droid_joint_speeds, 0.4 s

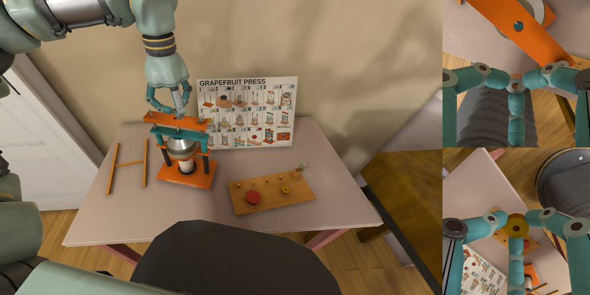R joints 127 73 -95 121 -118 140 48, 336 -369 337, 1 0 -100, -65 76 0, 22, tips 0 -19 146, 17 9 145, -17 9 146. L joints 118 42 -98 106 -106 117 4, 451 206 325, 1 0 -100, 94 -34 1, 16, tips 0 16 132, 14 -8 132, -13 -8 132. Torso joints 326. Base. Camera 103 15 600, 67 14 -73, 20 -98 0

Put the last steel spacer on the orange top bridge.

[0.00, 0.00, 0.00, 0.00, 0.00, 0.00, 0.00, 0.95, 0.000, 0.000, 0.000, 0.000, 0.000, 0.000, 0.000, 0.000, 0.000, 0.05, 0.24, -0.22, -0.35, -0.17, 0.08, -0.16, 0.99, 0.000, 0.000, 0.000, 0.000, 0.000, 0.000, 0.000, 0.000, 0.000, 0.000, 0.000, 0.000, 0.000]
